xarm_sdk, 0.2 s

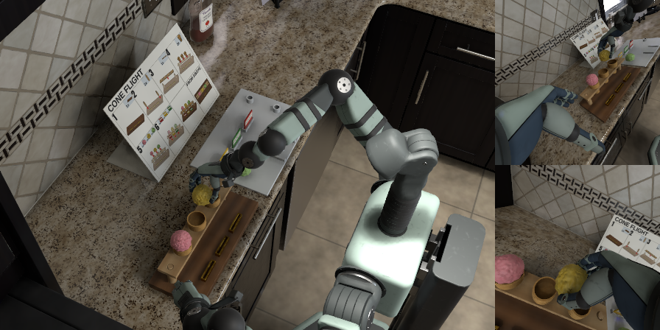R 539 38 192, 8 41 -91, 98 -17 1, 50, tips 13 8 105, 18 70 106, 3 71 105, -11 65 102. L 382 332 258, -14 -39 -91, -94 33 0, 81, tips 13 10 103, 18 -89 104, 3 -90 105, -11 -90 102. Base. Camera 64 819 1506, 25 -56 -79, -90 -43 2
right.set_servo_cartesian([539.3, 38.3, 192.0, 179.6, -24.7, 80.1])
right.set_gripper_position(531)
right.move_thumb(12.6, 7.6, 104.5)
right.move_index(17.9, 70.4, 105.6)
right.move_middle(3.4, 70.6, 105.5)
right.move_ring(-10.6, 65.2, 102.4)
left.set_servo_cartesian([381.6, 331.7, 258.2, -180.0, -24.3, -109.3])
left.set_gripper_position(850)
left.move_thumb(12.6, 10.3, 103.3)
left.move_index(17.8, -89.0, 104.3)
left.move_middle(3.4, -89.5, 105.3)
left.move_ring(-10.6, -90.1, 102.1)
base.move(0.0, 0.0, 0.0)

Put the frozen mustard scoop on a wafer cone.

right.set_servo_cartesian([540.5, 68.6, 180.2, 179.6, -24.6, 81.6])
right.set_gripper_position(376)
right.move_thumb(12.5, 14.4, 104.3)
right.move_index(17.8, 65.5, 105.6)
right.move_middle(3.4, 68.6, 105.3)
right.move_ring(-10.7, 65.0, 102.4)
left.set_servo_cartesian([381.6, 331.7, 258.2, -180.0, -24.2, -109.3])
